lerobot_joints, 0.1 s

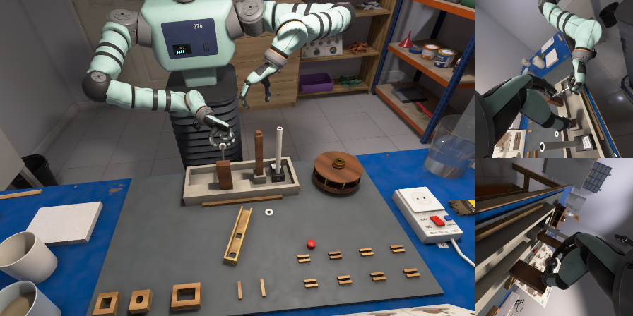R joints 79 25 -99 111 8 -76 51, 455 85 133, 91 -1 -41, 1 100 0, 10, tips 14 23 91, 15 54 91, 5 37 57. L joints 60 81 -43 120 125 -71 -1, 425 201 271, 0 0 -100, -33 94 0, 56, tips 13 -5 105, 18 -74 105, 4 -73 105. Torso joints 253. Base. Camera 1110 124 650, -75 0 -66, 7 100 -7
{"right_j1.pos": 79.0, "right_j2.pos": 25.4, "right_j3.pos": -99.4, "right_j4.pos": 111.0, "right_j5.pos": 8.0, "right_j6.pos": -76.3, "right_j7.pos": 51.2, "right_grip.pos": 12, "right_thumb_x.pos": 14.1, "right_thumb_y.pos": 22.8, "right_thumb_z.pos": 91.3, "right_index_x.pos": 14.7, "right_index_y.pos": 53.7, "right_index_z.pos": 91.2, "right_middle_x.pos": 5.3, "right_middle_y.pos": 36.7, "right_middle_z.pos": 56.9, "left_j1.pos": 59.6, "left_j2.pos": 80.8, "left_j3.pos": -43.3, "left_j4.pos": 119.6, "left_j5.pos": 125.2, "left_j6.pos": -70.7, "left_j7.pos": -1.2, "left_grip.pos": 70, "left_thumb_x.pos": 12.5, "left_thumb_y.pos": -4.7, "left_thumb_z.pos": 104.9, "left_index_x.pos": 18.1, "left_index_y.pos": -74.0, "left_index_z.pos": 104.9, "left_middle_x.pos": 3.6, "left_middle_y.pos": -73.4, "left_middle_z.pos": 105.5, "t1.pos": 253.0, "forward.pos": 0.0, "left.pos": 0.0, "turn_left.pos": 0.0}

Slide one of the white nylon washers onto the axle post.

{"right_j1.pos": 79.4, "right_j2.pos": 25.5, "right_j3.pos": -99.4, "right_j4.pos": 109.6, "right_j5.pos": 7.6, "right_j6.pos": -74.5, "right_j7.pos": 51.0, "right_grip.pos": 0, "right_thumb_x.pos": 14.7, "right_thumb_y.pos": 25.4, "right_thumb_z.pos": 90.5, "right_index_x.pos": 15.5, "right_index_y.pos": 50.5, "right_index_z.pos": 89.7, "right_middle_x.pos": 5.2, "right_middle_y.pos": 36.7, "right_middle_z.pos": 56.7, "left_j1.pos": 59.6, "left_j2.pos": 80.7, "left_j3.pos": -43.3, "left_j4.pos": 119.6, "left_j5.pos": 125.2, "left_j6.pos": -70.7, "left_j7.pos": -1.2, "left_grip.pos": 70, "left_thumb_x.pos": 12.4, "left_thumb_y.pos": -4.2, "left_thumb_z.pos": 104.7, "left_index_x.pos": 18.2, "left_index_y.pos": -73.8, "left_index_z.pos": 104.8, "left_middle_x.pos": 3.6, "left_middle_y.pos": -73.2, "left_middle_z.pos": 105.4, "t1.pos": 253.0, "forward.pos": 0.0, "left.pos": 0.0, "turn_left.pos": 0.0}
